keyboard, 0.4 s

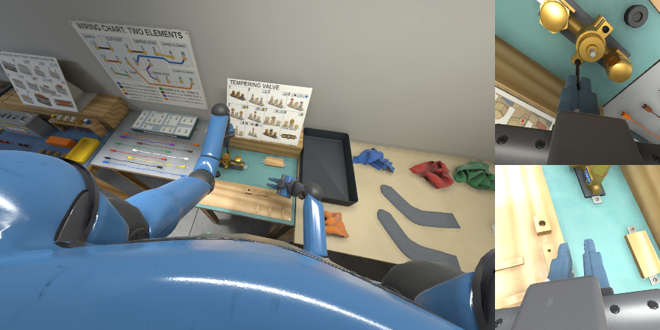R 116 752 332, -61 63 48, 34 -34 88, 18. L -115 723 548, 0 100 0, -95 0 -30, 4. Base. Head 11 60. Camera 882, 0 87 50, 100 0 0

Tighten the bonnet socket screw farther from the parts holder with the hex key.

L> r6 e12 x4
